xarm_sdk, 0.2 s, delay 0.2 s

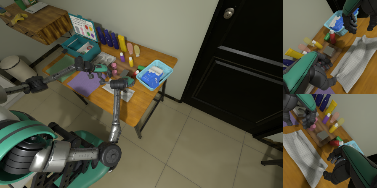R 579 -245 802, -1 0 -100, 95 31 -1, 32, tips 15 23 124, 21 70 125, 4 70 125, -12 70 122, -27 73 109. L 592 -63 800, 0 1 -100, -90 44 0, 32, tips 15 -23 124, 21 -71 126, 4 -70 126, -13 -70 122, -28 -73 109. Base. Camera 227 -613 1528, 42 30 -86, 48 -87 -7
right.set_servo_cartesian([579.4, -244.7, 801.8, -179.7, -0.1, 107.8])
right.set_gripper_position(288)
right.move_thumb(15.1, 22.7, 124.1)
right.move_index(20.8, 70.3, 125.3)
right.move_middle(3.9, 70.1, 124.9)
right.move_ring(-12.3, 70.4, 121.9)
right.move_little(-27.5, 72.6, 109.1)
left.set_servo_cartesian([592.3, -62.7, 799.7, 179.8, 0.4, -116.0])
left.set_gripper_position(288)
left.move_thumb(14.7, -23.0, 124.2)
left.move_index(21.4, -70.6, 125.6)
left.move_middle(4.3, -70.5, 125.6)
left.move_ring(-12.6, -70.5, 121.6)
left.move_little(-27.7, -72.8, 108.9)
base.move(0.0, 0.0, 0.0)

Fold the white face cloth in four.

right.set_servo_cartesian([578.2, -243.6, 801.8, -179.6, -0.1, 108.3])
right.set_gripper_position(232)
right.move_thumb(15.1, 27.8, 124.1)
right.move_index(20.8, 65.3, 125.3)
right.move_middle(3.9, 65.1, 124.8)
right.move_ring(-12.3, 64.4, 121.9)
right.move_little(-27.5, 66.6, 109.1)
left.set_servo_cartesian([591.2, -63.5, 800.4, 179.8, 0.4, -117.1])
left.set_gripper_position(221)
left.move_thumb(14.7, -29.1, 124.2)
left.move_index(21.4, -64.6, 125.6)
left.move_middle(4.3, -64.5, 125.6)
left.move_ring(-12.6, -64.5, 121.6)
left.move_little(-27.7, -66.8, 108.9)
base.move(-0.1, 0.0, 0.0)
